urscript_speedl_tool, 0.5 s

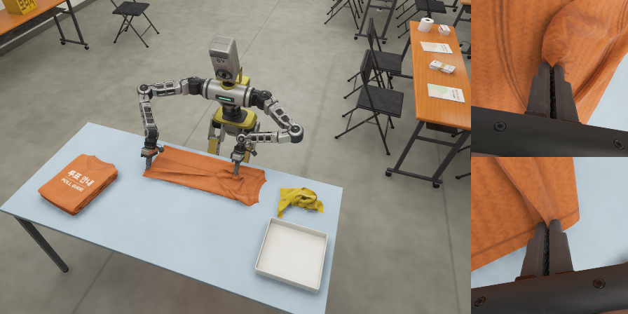R -499 1400 1254, -16 87 -46, -28 -49 -83, 3. L 13 1384 1203, -16 87 -46, -28 -49 -83, 2. Base. Camera 1430, 1 72 69, 100 -1 0

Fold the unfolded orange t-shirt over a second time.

speedl(in_tool([0.004, 0.036, -0.015, 0.12, -0.02, 0.01]), a=5) # right
rq_move(255) # right
speedl(in_tool([-0.030, 0.108, -0.049, 0.13, 0.00, 0.00]), a=5) # left
rq_move(255) # left
set_base([0.000, 0.000, 0.000])
